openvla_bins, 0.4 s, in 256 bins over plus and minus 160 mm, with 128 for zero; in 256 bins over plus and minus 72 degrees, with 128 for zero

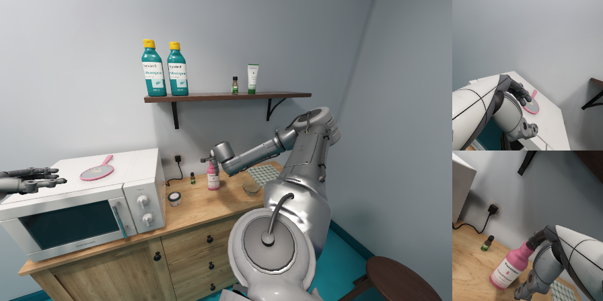R -66 87 843, -7 74 67, -22 -66 72, 90, tips 10 -2 134, 26 104 135, 7 106 134, -11 43 71. L -498 78 442, 47 -3 88, 86 20 -46, 48, tips 13 -19 134, 25 -83 135, 7 -83 135, -11 -44 71. Camera 1425, 0 -91 -41

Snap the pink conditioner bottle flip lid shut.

128 131 129 128 128 128 219 128 128 128 128 128 128 128 127 129 128 128 128 128 128 128 128 128 128 118 128 128 128 128 128 128 128 128 128 128 128 128
